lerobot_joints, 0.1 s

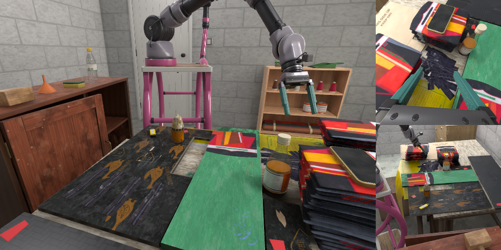R joints -57 61 -12 82 141 -24 101, 784 430 189, 55 5 -83, 0 -100 -6, 80. Camera 1418 34 381, -94 2 -35, 2 100 0
{"j1.pos": -57.3, "j2.pos": 60.9, "j3.pos": -11.6, "j4.pos": 81.6, "j5.pos": 140.8, "j6.pos": -23.7, "j7.pos": 101.0, "grip.pos": 100}

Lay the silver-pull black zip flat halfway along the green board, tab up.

{"j1.pos": -57.4, "j2.pos": 63.5, "j3.pos": -11.5, "j4.pos": 78.8, "j5.pos": 141.5, "j6.pos": -24.6, "j7.pos": 102.0, "grip.pos": 75}
